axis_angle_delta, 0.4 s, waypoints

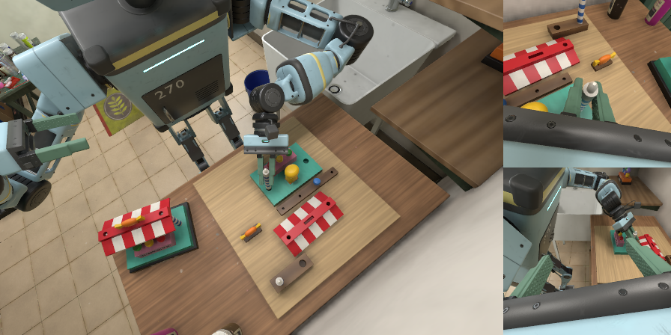R 267 -258 351, -5 92 -38, 96 14 22, 110. L 485 33 115, 62 -48 -62, -60 -80 1, 15. Base. Camera 710 -67 682, -44 14 -89, 53 84 -13

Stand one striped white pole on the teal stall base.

right position: 0.0 0.0 0.0
left position: 0.3 0.1 -0.6; rotation: 0.04 -0.06 1.00 1.0; gripper: 1.0
base: -0.1 0.0 0.0
